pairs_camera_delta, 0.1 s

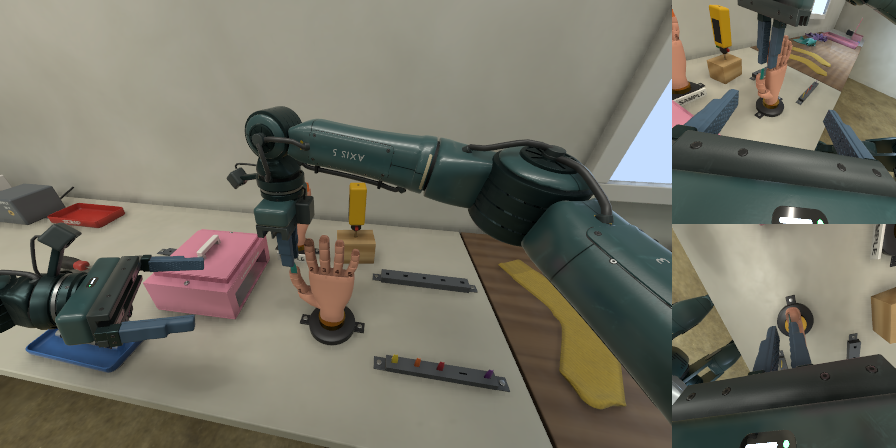R -82 56 445, 0 85 52, 17 -51 84, 14. L -212 96 366, 92 2 38, 32 50 -80, 110. Base. Camera 475, 0 -85 -53

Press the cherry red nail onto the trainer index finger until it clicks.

R: position x=+3 y=+20 z=-37 rotation rx=+0.2 ry=-1.1 rz=+1.7 | L: position x=+0 y=+0 z=+0
